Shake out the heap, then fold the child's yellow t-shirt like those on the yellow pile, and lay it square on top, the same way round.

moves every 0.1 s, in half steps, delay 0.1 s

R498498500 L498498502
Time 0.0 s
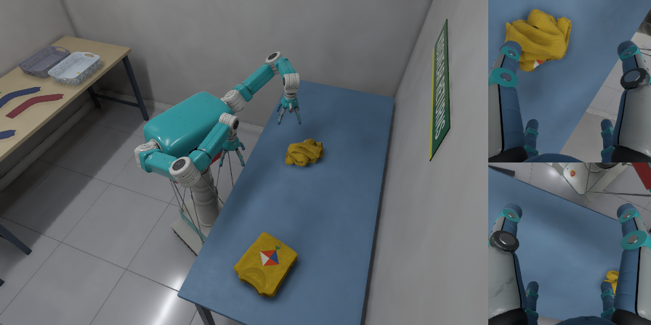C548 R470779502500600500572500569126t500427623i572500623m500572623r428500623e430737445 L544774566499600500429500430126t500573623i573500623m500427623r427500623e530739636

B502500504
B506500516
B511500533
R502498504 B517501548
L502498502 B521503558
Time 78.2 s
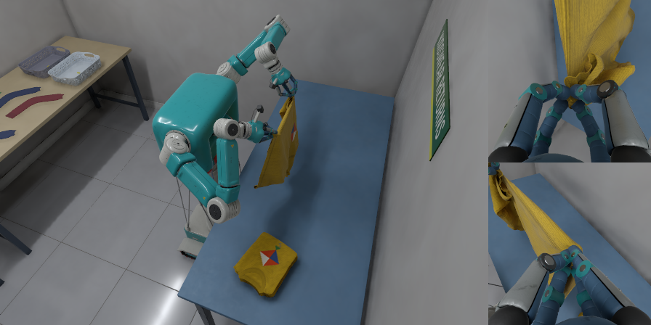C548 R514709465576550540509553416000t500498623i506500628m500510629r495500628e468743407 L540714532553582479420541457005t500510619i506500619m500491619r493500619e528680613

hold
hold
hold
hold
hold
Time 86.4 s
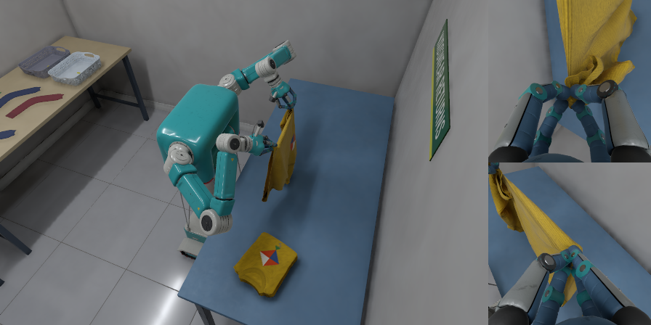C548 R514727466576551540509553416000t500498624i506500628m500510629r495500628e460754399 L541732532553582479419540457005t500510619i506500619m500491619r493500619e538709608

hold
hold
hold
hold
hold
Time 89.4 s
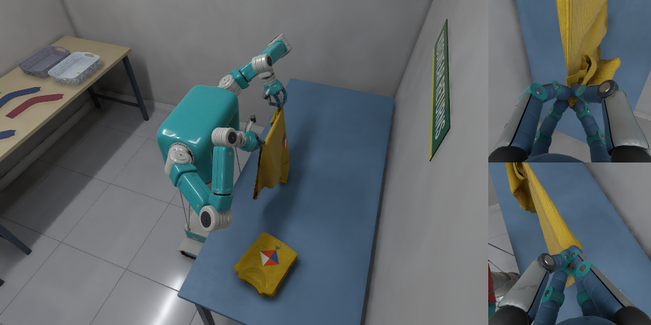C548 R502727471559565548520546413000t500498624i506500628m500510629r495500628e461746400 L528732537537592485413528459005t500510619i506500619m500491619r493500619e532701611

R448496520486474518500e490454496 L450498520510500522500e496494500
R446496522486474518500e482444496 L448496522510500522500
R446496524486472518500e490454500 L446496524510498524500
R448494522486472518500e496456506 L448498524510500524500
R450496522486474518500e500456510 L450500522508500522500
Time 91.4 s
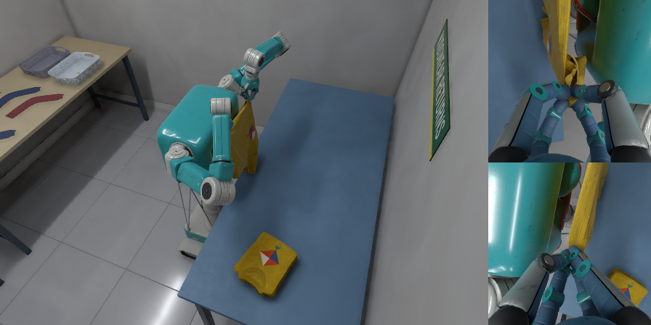C548 R465727486495593537556533424000t500498623i506500628m500510629r495500628e465719408 L492732552484598507409488460005t500510619i506500619m500491619r493500619e530699611

hold
hold
hold
hold
hold
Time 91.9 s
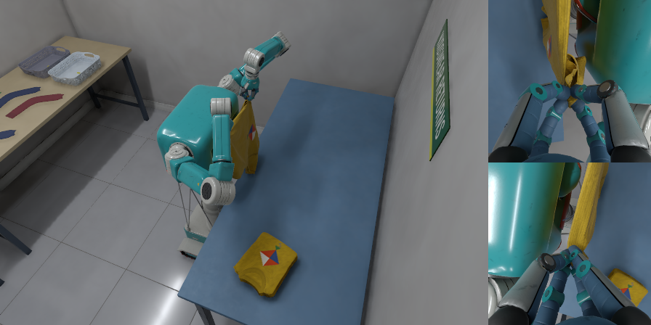C548 R465727486495593537556533424000t500498623i506500628m500510629r495500628e465720408 L492732552484598507409488460005t500510619i506500619m500491619r493500619e530699611

hold
hold
hold
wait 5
R512500496 L510498496
R524502490 L522498490
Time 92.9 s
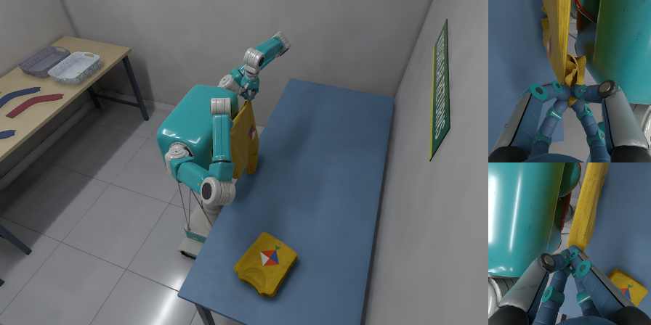C548 R465727486495593537556533424000t500498623i506500628m500510629r495500628e465720408 L492732552484599507409488460005t500510619i506500619m500491619r493500619e530699611

R530504486 L530500488
R530506486500500498500 L530500488
R530508488 L528502488
R532510488e496512492 L530502486
R534512486e488504490 L532504486498502500500
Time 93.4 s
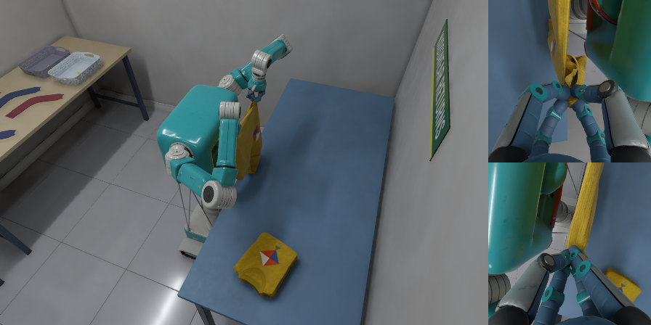C548 R475729482495593537557533425000t500498623i506500628m500510629r495500628e465724407 L501733548484598507409488460005t500510619i506500619m500491619r493500619e533702609

R534514486e490506490 L534506486
R534516486500502498500 L534508486
R534520486498502496500 L534510486500500498500
R536530484498502496500 L536518484498500496500
R538538484498502496500 L538524484498500494500e508512498
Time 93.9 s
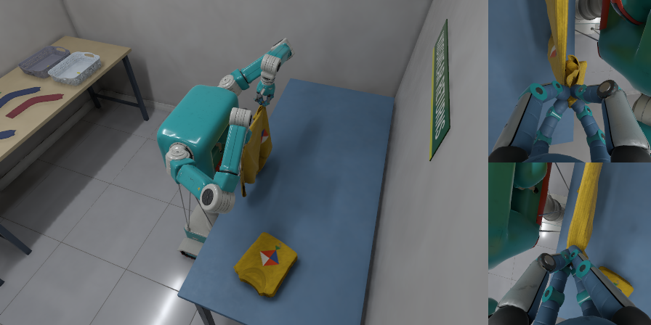C548 R485735478497593537556532424000t500498623i506500628m500510629r495500628e464728405 L512737544485599506409488461005t500510619i506500619m500491619r493500619e536706608

R538546484498504496500 L538534484498500494500e508516498
R538554484498504496500 L538540482498500494500e512522496
R540562484498504496500 L542550482498500496500e516530496
R542568484498502496500 L544556482496500496500
R542574482498502496500 L544562482496500494500
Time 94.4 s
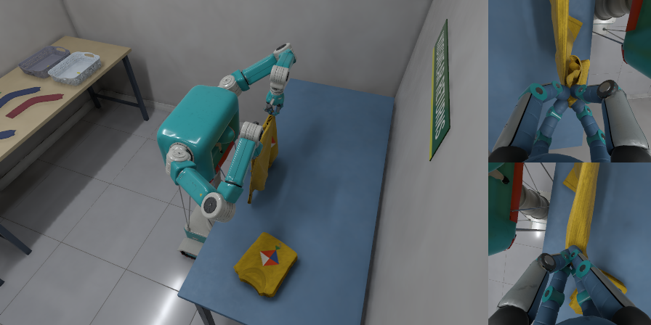C548 R495749474501593536555529422000t500498623i506500628m500510629r495500628e464736403 L522748539489599504408492461005t500510619i506500619m500491619r493500619e538711607

R544578482498504494500 L546568480498500492500
R546578480498504494500 L548568480498500492500
R548576480496504494500 L552566478496500494500
R550570480496506492500 L554564478496500492500
R552568480496506490500 L556564476494500488500e510530490
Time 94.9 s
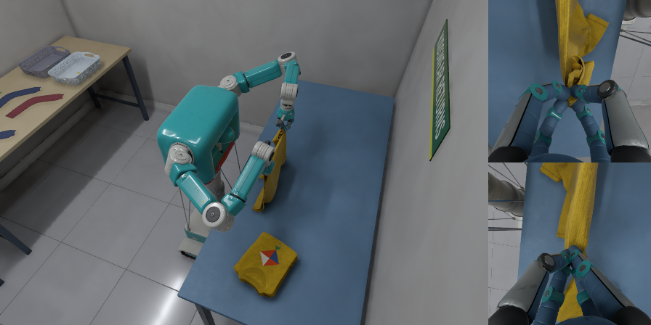C548 R510773468507594533553525419000t500498623i506500628m500510629r495500628e463751401 L538769533496600502408497461005t500510619i506500619m500491619r493500619e544724604

R552566478496506488500 L558562474494500486500
R552564478494506488500 L558560476494500488500
R554562478494506488500 L558564476494500488500
R554562480496506488500e504548512 L560564474494500486500
R552560478496506488500 L560562474494500486500
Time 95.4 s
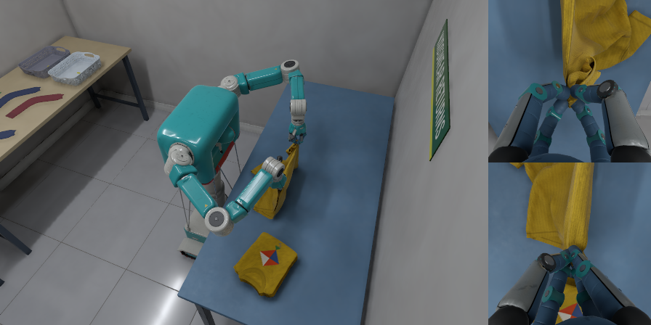C548 R524789462517594529551517415000t500498623i506500628m500510629r495500628e463759402 L553785527507600497408505461005t500510619i506500619m500491619r493500619e546731602

R550558478496506488500 L558562476494500488500
R550558480494506490500 L556560476494500488500
R550556480494506490500 L556558476494500486500
R550554480496506488500 L554556476494500486500
R548552480498508488500 L552556478494502486500
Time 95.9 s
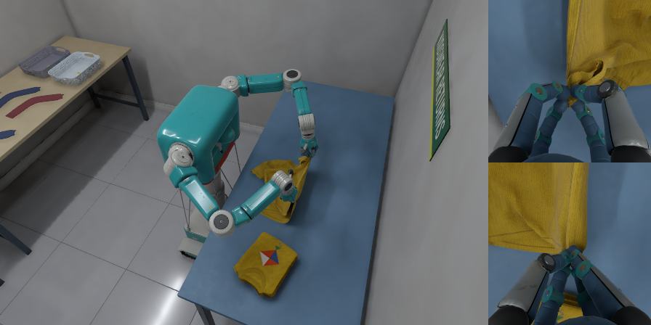C548 R539806456527593524547509412000t500498623i506500628m500510629r495500628e464769405 L570803520519598493409514460005t500510619i506500619m500491619r493500619e548741596

R546550482500508488500 L550552478494500486500
R544548482500508488500 L548550480494500488500
R542544484498508488500 L546546480494500488500
R540542484498508490500 L544546482494500488500
R538540486500508490500 L542542482494500488500
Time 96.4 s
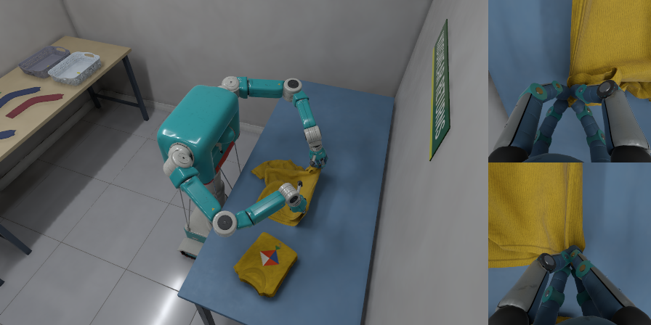C548 R552820451538590521541504409000t500498623i506500628m500510629r495500628e466776410 L584818515530595488411523460005t500510619i506500619m500491619r493500619e548751590

R534536484500506490500 L538538482496500490500
R532532486498506492500 L536534484496500490500
R530530488498506492500 L534534486496500490500
R530526490500506492500 L532532488496500490500
R526526490500504492500 L528528488496500492500
